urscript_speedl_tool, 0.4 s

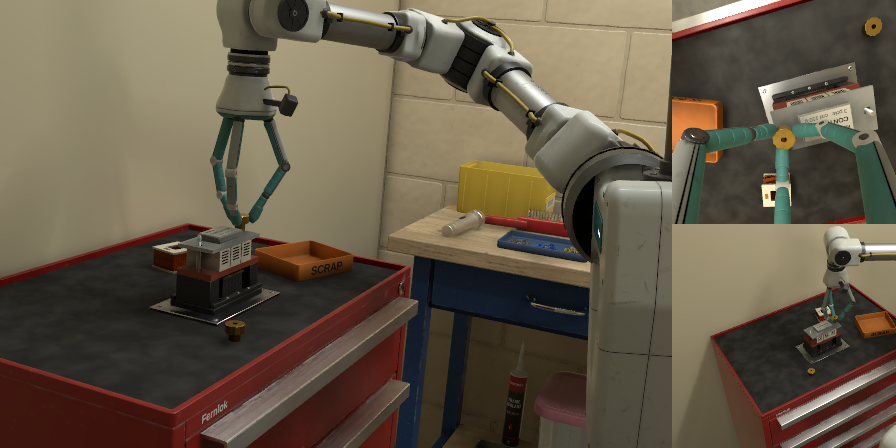R -119 273 1202, 0 100 0, -94 0 -34, 19, tips 0 -16 198, 13 9 199, -15 6 199. Base. Camera 392, 2 22 97, 100 -7 0

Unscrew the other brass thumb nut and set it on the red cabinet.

speedl(in_tool([0.001, -0.002, 0.000, -0.01, 0.00, -2.17]), a=5)
rq_move(249)
set_thumb([0.000, 0.000, 0.000])
set_index([0.000, 0.000, 0.000])
set_middle([0.002, 0.002, -0.001])
set_base([0.000, 0.000, 0.000])
